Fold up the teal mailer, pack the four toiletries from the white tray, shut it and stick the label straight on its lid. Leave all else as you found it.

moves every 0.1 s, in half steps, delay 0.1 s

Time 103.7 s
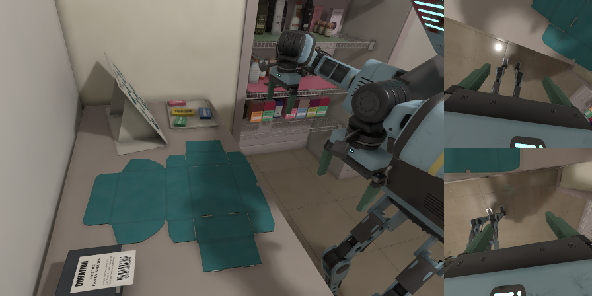C533 R558593468499600500459500591110e600567526 L573593358500600499460501591110e617545294

hold
R500492500 L500492500e498502502
R500474500500500502500e500484500 L500472500498500502500e499506504
R502458502e500474500 L502454500e501498506
R502452502498500502500e500468500 L502452500e503490508
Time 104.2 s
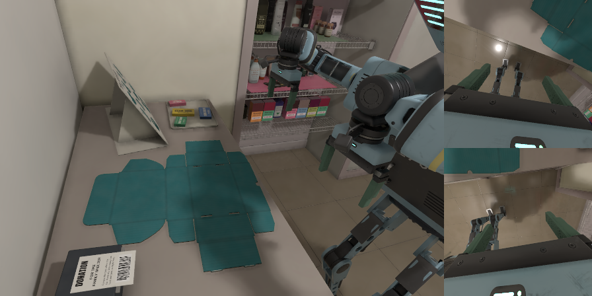C533 R559589468498600500459500591110e600565526 L573588358499600499460501591110e617546295

R500460502e502466500 L500462500e505484509
R500474500e502466502 L500476500500500500500e507484509
R498478500502500500500e504462501 L500478500e509486509
R498486500502500498500e506458501 L498490500502500498500e512492511
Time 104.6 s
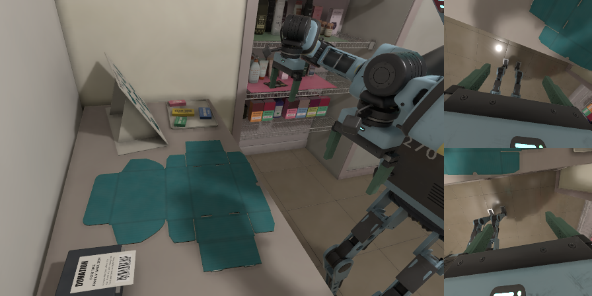C533 R559580468497600499459500591110e600555526 L574579358499600499460501591110e618542297

R498500500501500496500e502480500 L498506498e509504509
R498506500e500498498
Re498508498 L500508500
hold
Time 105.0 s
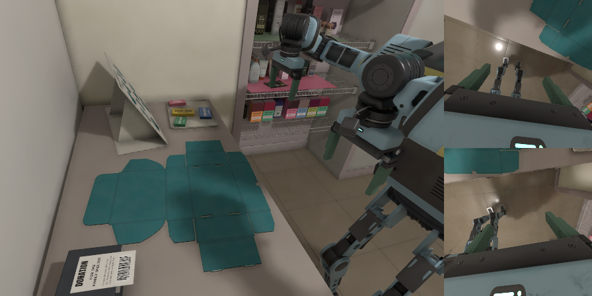C533 R558580468499600500459500591110e600553526 L573581358500600500460500591110e619543298

hold
B501499499
B504495496
B508489491
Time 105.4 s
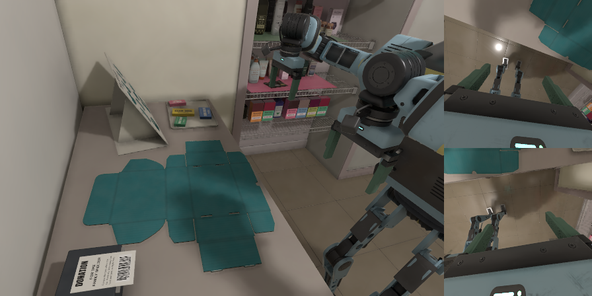C533 R558580468499600500459500591110e600553526 L573580358500600500460500592110e619542298

B513483486
B518478482
B521473478
B523470476
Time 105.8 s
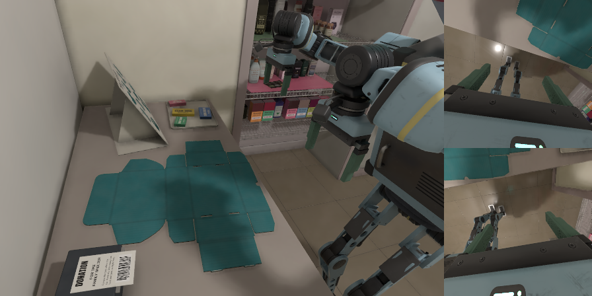C533 R551580481499600500464500593110e597553537 L560580370500600500465500594110e602542307

B525467474
B527465472
B527464471
B527465472
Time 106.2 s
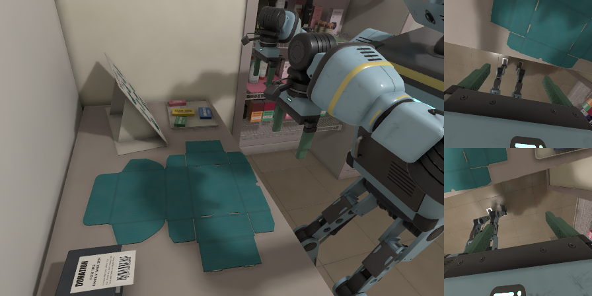C533 R543580498499600500471500596110e593553548 L543580386500600500472500596110e584542319

B526467473
B523470475
B520473478
L504498499500500500500 B518477481
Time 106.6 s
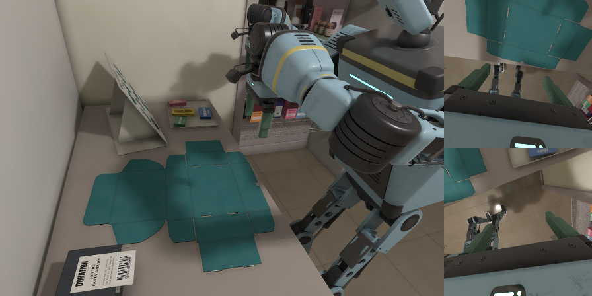C533 R535580517499600500479500598110e590553563 L527580406500600500480500598110e561542336

B514482485
B510488490
B505493495
hold
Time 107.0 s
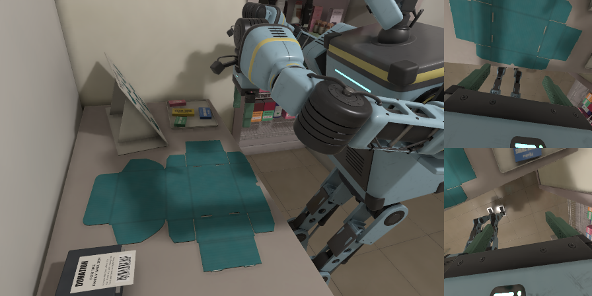C533 R532580527499600500483500599110e588553572 L519580417500600499484501599110e549542346

hold
hold
hold
hold
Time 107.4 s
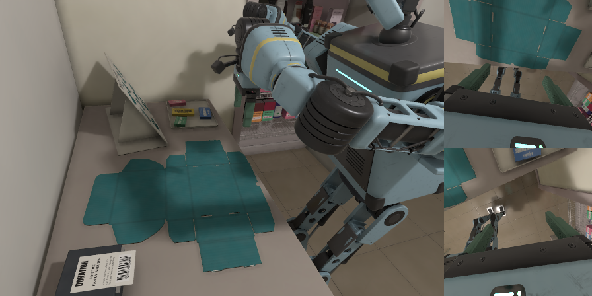C533 R533580527499600500483500599110e588553573 L520580416500600500484500599110e548542347

hold
hold
hold
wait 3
R488546496491500510476 L489520474500500500475e507494475
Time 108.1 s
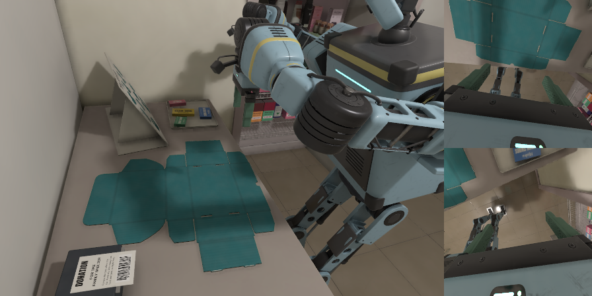C533 R533580527499600500483500599110e588553573 L519580416500600499484500599110e548542347

R473590492482500520460 L476540447500500500460e512502456
R469604489479498524460 L470548439500498500460e513516452
R469604489479498524460 L470548439500498500460
R468604490479498524461 L472548438500498500461
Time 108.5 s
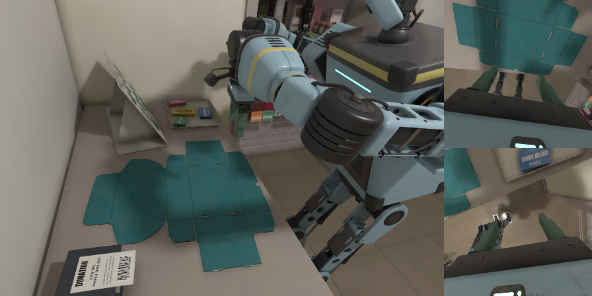C533 R527598525486598487482510598069e598565574 L514589406500600499483501599067e551545337

R463600483480498525460 L472546438500500500460
R453584465485500521466 L470548439500500500465
R447560450490500513500 L472544442
R464532465494500507500 L482528462
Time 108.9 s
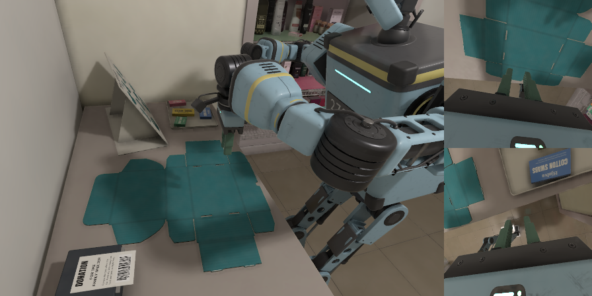C533 R518618519471592475479520596013e597565573 L508599392500600500483500599011e554551329

R487510488e488498498
Re503522497
Re505528496
Re505530496
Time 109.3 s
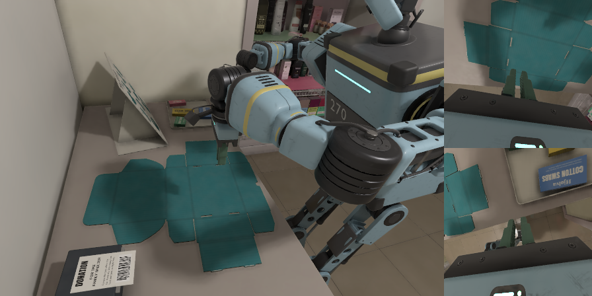C533 R515620516469591473479521595013e595566573 L507601389500600500483500599011e554551329

Re504534494
Re506538493
Re504542490
Re503550486
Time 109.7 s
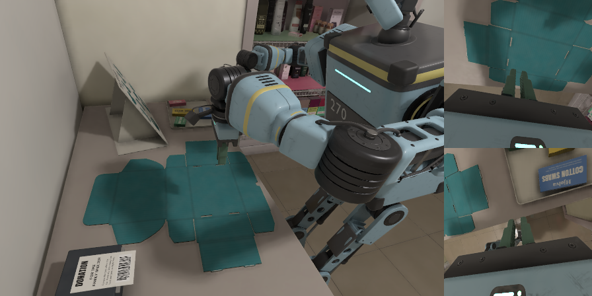C533 R514620516469591473479521595013e596574572 L507601389500600500483500599011e554551329

Re502552484
Re501554480
R499500498500500500487e500554478 L500500500500498500489
R483504481e477532481 L495510487
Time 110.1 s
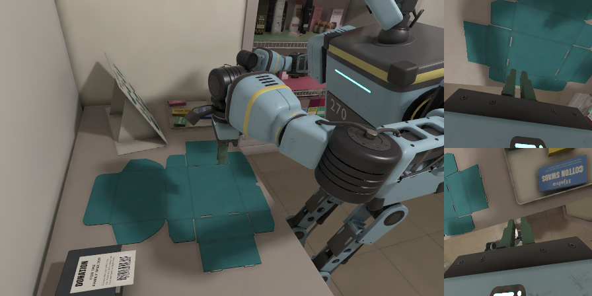C533 R515620516469591473479521595013e597585568 L507601389500600500483500599011e554551329

R463510457e445506486 L484528466
R446512442e426512477 L476536452
R440516432e419542455 L475544445
R438512428500498500500e417552439 L475542445
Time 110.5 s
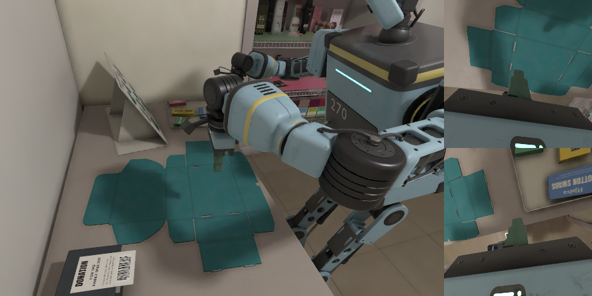C533 R507622508470591473479521595000e587590564 L504606383500600500482501598000e556554326

R437514424506498498500 L475544443
R434516423510500494500 L471546440501498502500
R433516422514500486500 L470548439
R437516424518498480500 L472548438500498500500
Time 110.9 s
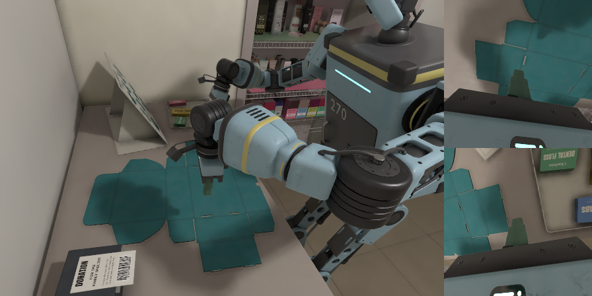C533 R493625491473593476479518596000e567601548 L498616371500600500481500598000e558559322

R437516426521498478500 L473546440
R437514426521500478500 L473548440
R440514432519500479500 L476550447
R444514438518500482500 L480552456
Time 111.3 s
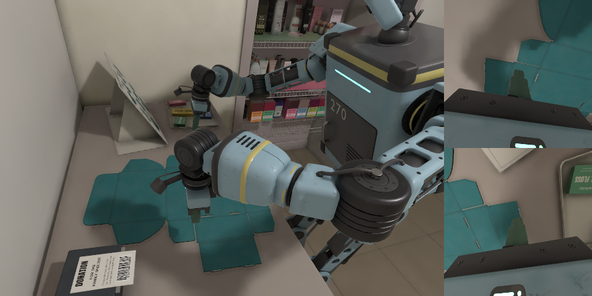C533 R479629474490599490480508598000e544599523 L492627357500600500481500598000e559563321

R452526446514502486500 L484554467
R459552452 L490560480
R472564468 L494554492
R487556488499500503500 L498538496
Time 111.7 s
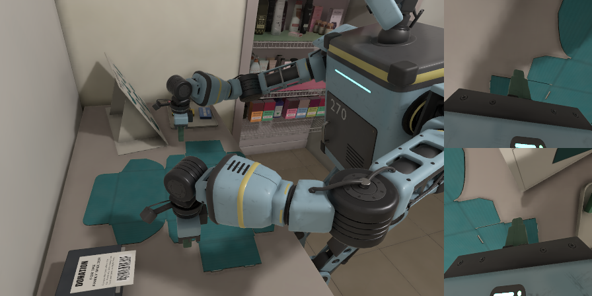C533 R468638460501600500480500598000e533592498 L488641349501600500481500598000e559571323

R496536500 L500520500
L501508502
R501508502
hold
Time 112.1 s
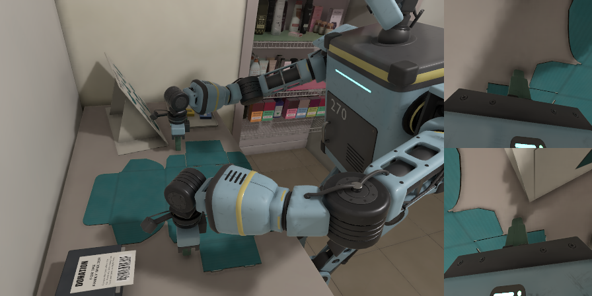C533 R466643459500600500481500598000e534593497 L488645349500600500481500598000e559572324

hold
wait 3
R508506471 L498502522
R512502445 L498504542
R509502453 L497504540
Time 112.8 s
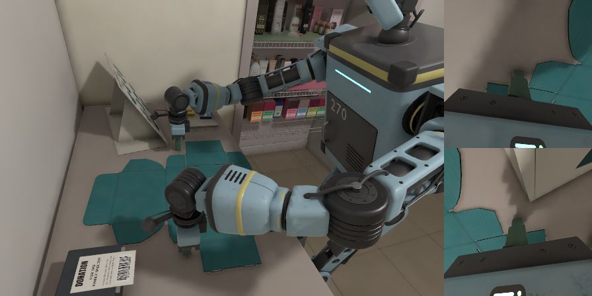C533 R467643457500600500481500598000e534593496 L488645351500600500480500598000e559572325

L497502525503500501500
R500502496 L496488521512500504500
L495470524524500505500
L494458528531500507500
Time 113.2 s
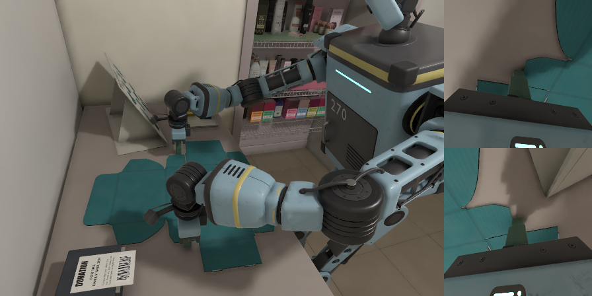C533 R468643452500600501481499598000e533593493 L488644355499600502480498598000e558572326

L494460533531502507500
R503502490 L492464544528502506500
L489468557523502504500
L487484573512500502500
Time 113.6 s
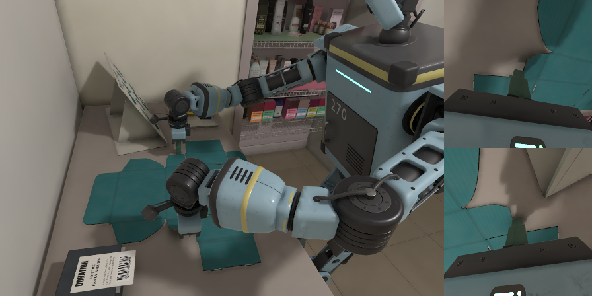C533 R468643453500600502481498598000e533593493 L487635359495598521480479596000e561571321

L486500571497500499500
L486510566488500498500
L486526560484500498500
L490538545484500498500
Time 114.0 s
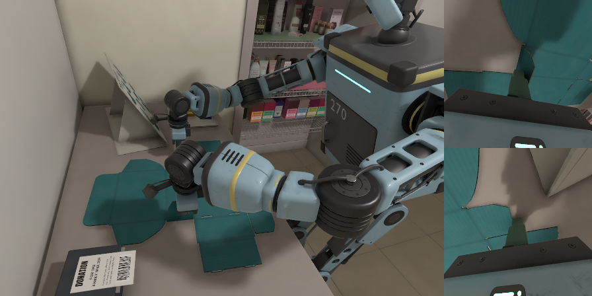C533 R468643452500600501481499598000e533593493 L484634374496598521481478596000e556571330

L493544531483500496500
R503502490 L495538515486500497500
R502500484497500499500 L498528505488500498500
R503486481488500498500 L500514500
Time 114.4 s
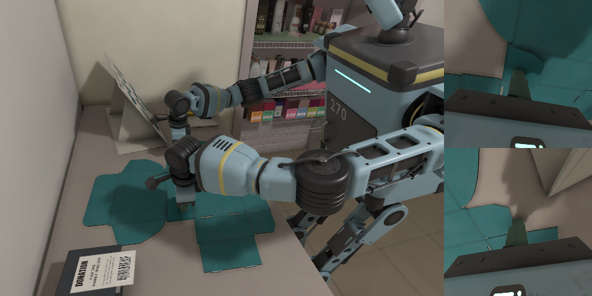C533 R468643451500600500481500598000e533593492 L482643382498600508481492598000e551573343

R504470483477500496500
R504464479472498494500
R504464472471498492500
R506466463474500494500
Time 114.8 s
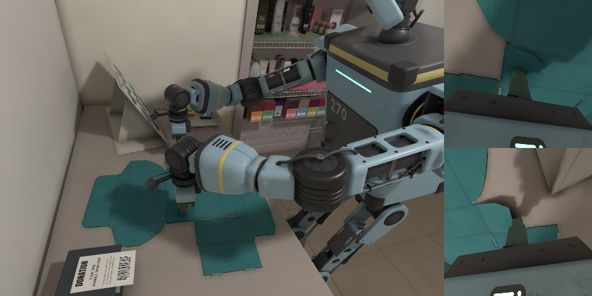C533 R469638449502599488481512597000e534593494 L482643381498600506480494598000e551573343

R508472451479500496500
R512486435490498497500
R514504423503498501500
R511512433510500504500e498490453
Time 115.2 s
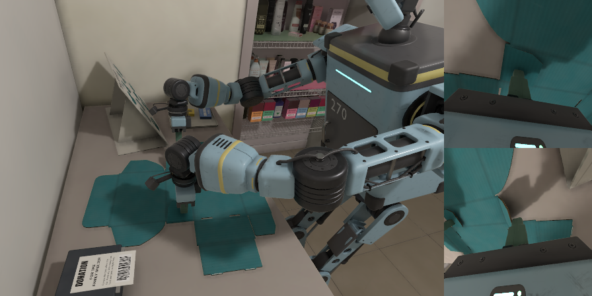C533 R471632440506597475481526595000e533592492 L482643381498600506480494598000e551573343

R511524442514500503500e499488451
R510544451516500502500
R504546468517500504500 L500504500
R498534486515500505500 L501484493497500499500
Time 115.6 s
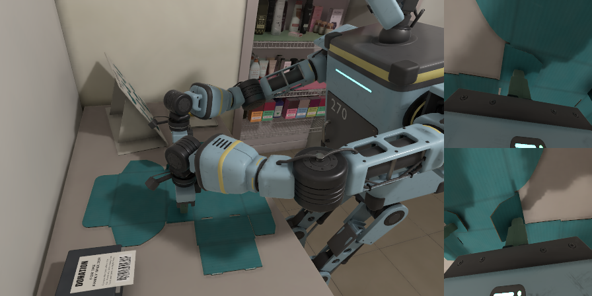C533 R474638426503599487480513597000e533591478 L482643381498600507480493598000e551573343

R497522499510500503500 L505460481493500499500
R498488512509500501500 L507446465491500499500
R498460520510502503500 L514452449493500499500
R493448535510502503500 L524472432495500498500
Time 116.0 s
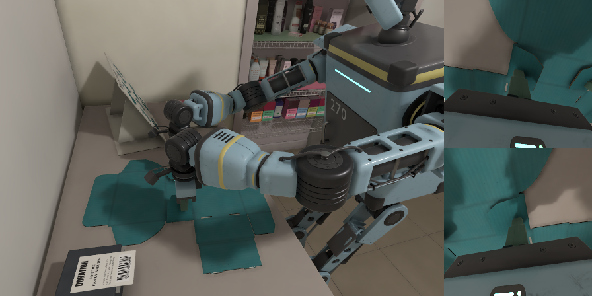C533 R473639426501600495480505598000e533589477 L484635376499600501480498598000e552567337

R491454551507500501500 L539494428
R496472569504500500500 L565506447
R509494581 L586508478
R542506571 L596508493e549494430
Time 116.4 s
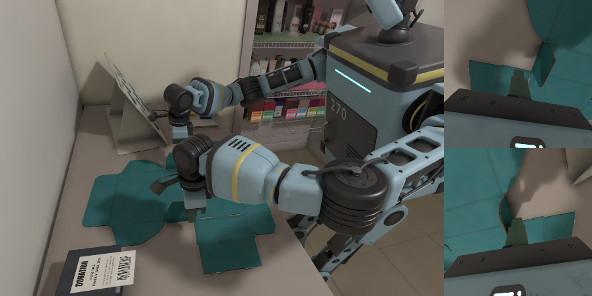C533 R472631436500600500481500598000e532588485 L492633364500600500480500598000e558566324

R570508555e527542593 L598508497
R585508545e526524600 L596508497
R588510542e523506603 L598512496
R588510540e521490599 L596510497
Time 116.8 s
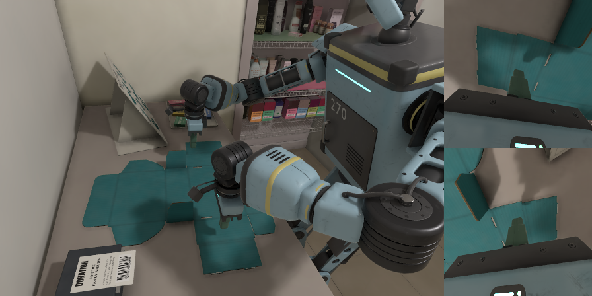C533 R485632450499600500481499598000e537596505 L514634362499600500480500598000e569566310

R588512542498500496500e522478595 L594512496
R588508542e527478586 L587524497
R588512540e536494572 L572538496
R581526534 L540544499
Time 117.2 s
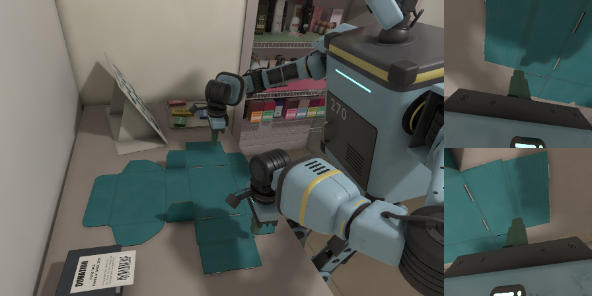C533 R504633460499600500480500598000e542593526 L534638361499600500480500598000e580567300

R568538528 L513540499
R538544519 L500526500
R511540506
R500524500
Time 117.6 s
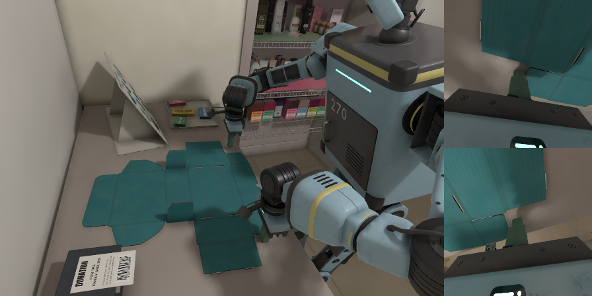C533 R518641466500600500480500598000e550596536 L540645361500600500480500598000e582570299

hold
hold
hold
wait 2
R504502479 L499502509
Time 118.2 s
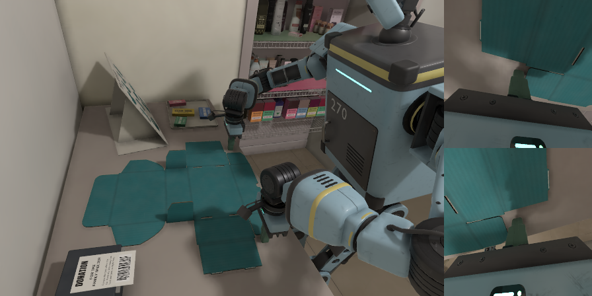C533 R518643466500600500481500598000e551596536 L540645361500600500480500598000e582570299

R507500460 L501502517
R505500465 L498502522
L498498522503500501500
L496484523512500504500
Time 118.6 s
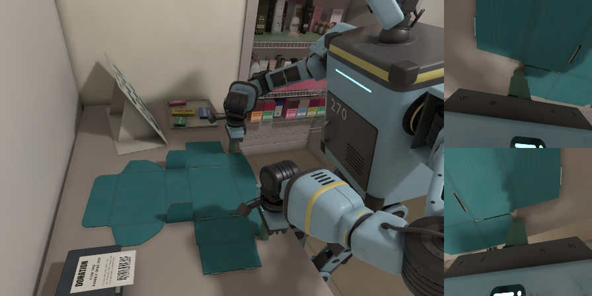C533 R519643461500600501481499598000e549598532 L540645363500600499480501598000e581571301

L495468524524502505500
L493460525531502507500
L493460531531500507500
L491464542528500506500
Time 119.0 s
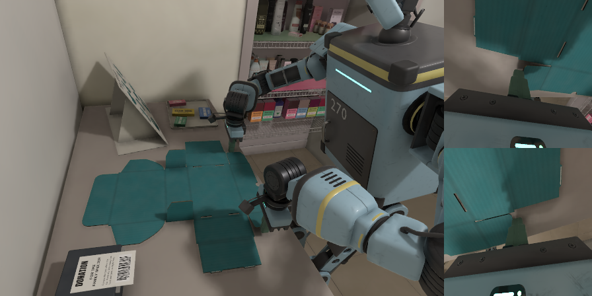C533 R519643462500600502481498598000e549598532 L539638366497599514480486597000e585569297

L488470555524502505500
L486486571512502504500
L484500571497500499500
L484512567490500497500e430506555
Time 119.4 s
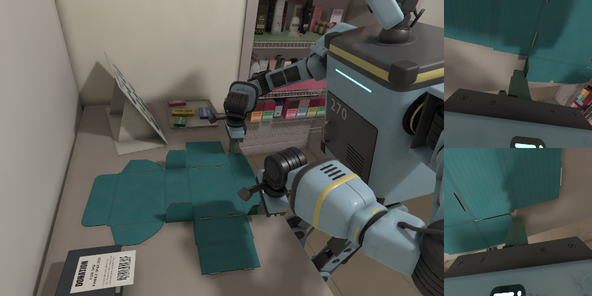C533 R520643461500600501481499598000e549598531 L537633377495597525481475595000e583569298

L486526560486500497500
L491536547483500496500
R499500498 L496542532481498497500
R501500493 L498538516486498497500
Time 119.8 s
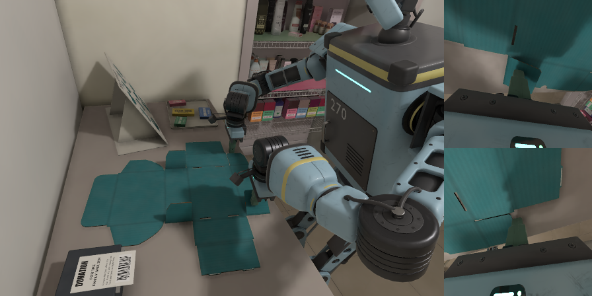C533 R519643460500600500481500598000e549598531 L534640390498599511480489597000e567573314

R503498486497500499500 L498528505491500499500
R503484486488500498500 L498514501
R504470483477498496500
R504464479472498494500
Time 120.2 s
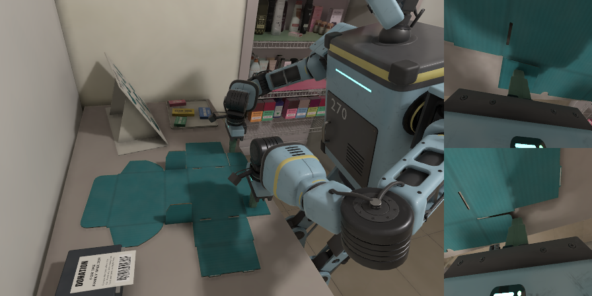C533 R520640459501600495481505598000e549598531 L534643390498600507480493598000e565574317

R506464472471500492500
R507466460474500494500
R509472449479500496500 L499510503502500499500
R512486435488498498500 L500510504
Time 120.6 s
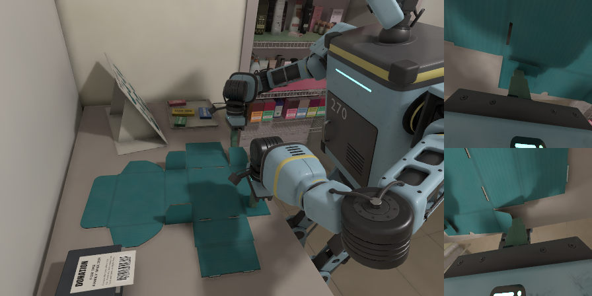C533 R521632455504597478482523596000e551597535 L534643390498600506480493598000e565573316

R512500430503498501500
R511512433512500502500e467510431
R512526439514500503500e471510430
R509540453517500504500
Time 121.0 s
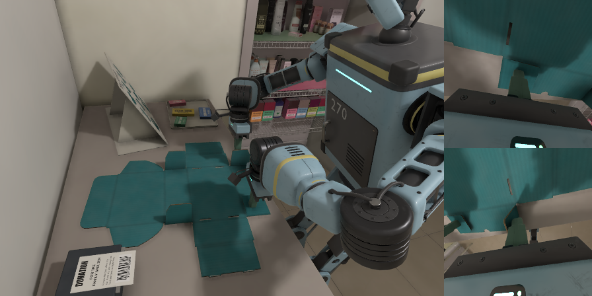C533 R524633440504598480481520596000e545599523 L534643390498600507480493598000e565574317

R505544470517500504500 L502506499
R501536487514500503500 L503486490496500500500
R499524498512498502500 L505462481492500497500
R497488510508484503500e486478497 L507446465490500497500
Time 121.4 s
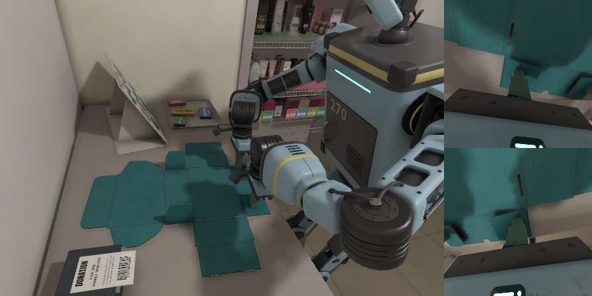C533 R525641434502600493480508598000e542602512 L535639388499600504480496598000e565571316

R495460519508470503500e470448512 L508444451491500499500
R491448536508466503500e469434526 L494436453495500498500
R490450545507464501500e476434536 L472430464497500497510
R488454533504464500500e482446525 L443446476497500497506
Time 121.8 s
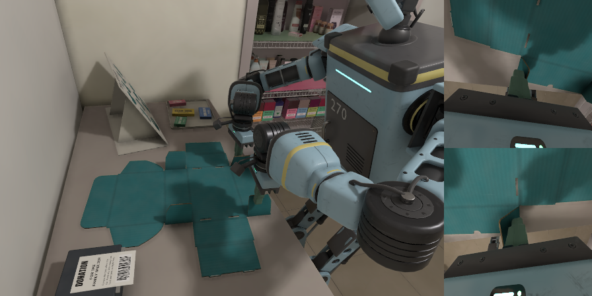C533 R524633440500600498459501591000e538593515 L534627379500600500480500598000e567565311

R489460515502464499500e485460511 L420474483497500497516
R489462505501464497500e483454507 L406492487497500497500
R486462503499462498512e483452505 L403500490497500497518
R481464501500462500500e487462501 L404500492
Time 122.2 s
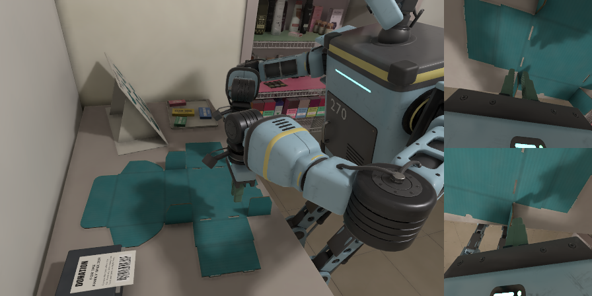C533 R521623443500600500435500576000e534582519 L516621376502600497480503598023e563560315

R478470500500464500528 L406502491497500499511
R472472496499464498500 L405500489
R467484494501464497518 L406504491497500499500
R467492492500468500500 L413504493
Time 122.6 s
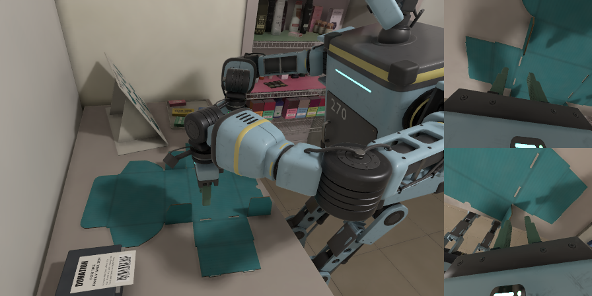C533 R516617443501600500416500554035e531575518 L495621374504600496480505598040e555560328

R468496491500472500500 L422504493496502502500
R475500493500478500500 L439504495496500502500
R488500496500488500500 L469502498498500501500
hold
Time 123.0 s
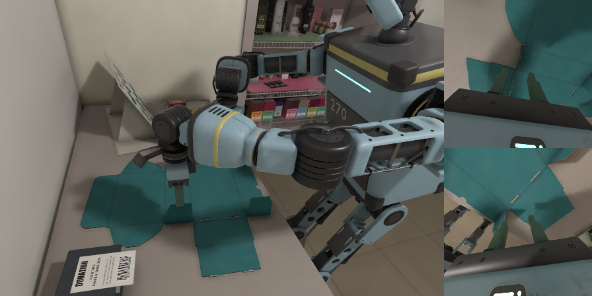C533 R510616441501600500407501537044e530573515 L480622373505600494480507598040e548560344

hold
hold
hold
hold
hold
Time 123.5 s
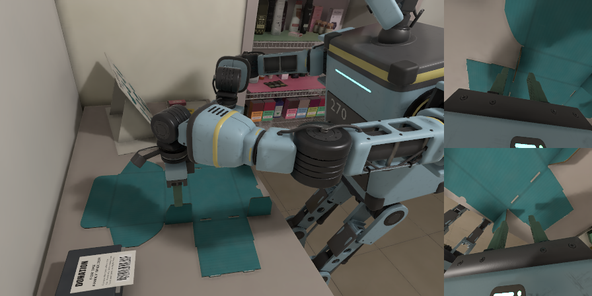C533 R510616441501600500407500537044e530573515 L480622373505600494480507598040e548560346

hold
R484500493500484500500 L497526497500500500490
R467500488500468500521 L491552495500500500479
R459502484500464500500 L491562495500502500500
R459502484500464500540 L490554496500502500480
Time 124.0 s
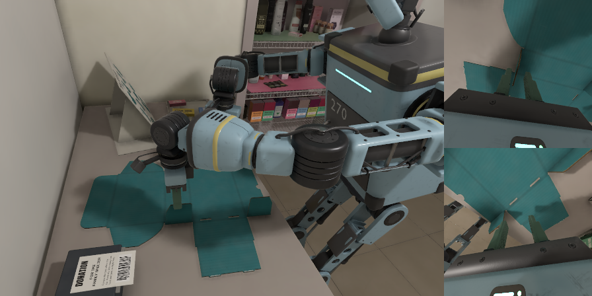C533 R505616439500600500402500522053e528572511 L479629372505600494480507598019e548565349

R463500483500464500500 L495532498
R463500485500464500532 L500510500499500503500
R466500486500468500500 L504502500496500512500
R469500489500472500500 L507498501496500521500
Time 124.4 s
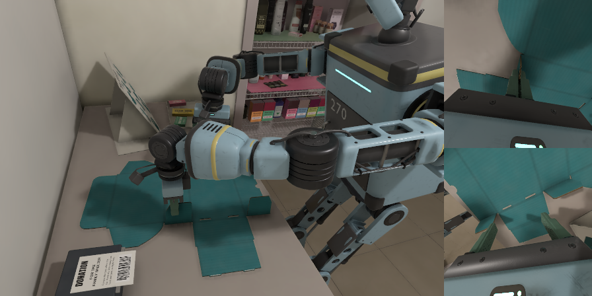C533 R498616436501600500400501498100e527571507 L478634372504600494481507598002e547567351

R475500491501478502500 L511496500494500528500
R486500493501488502500 L513494501493500535500
R495500498 L515494500492500538500
L516496502493500540500
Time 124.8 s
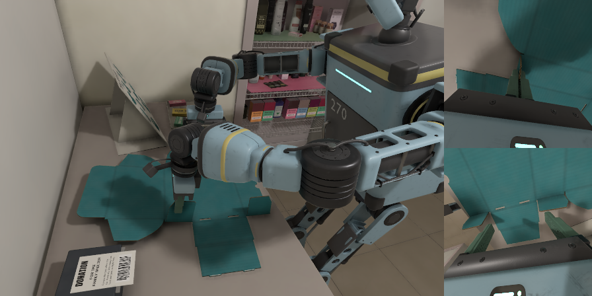C533 R493616434500600501402500481107e526570503 L480632372485598489480507598002e552564336

L516498502493500540500
L518500501493502540500
L519500503492502538500
L520502502492500538500
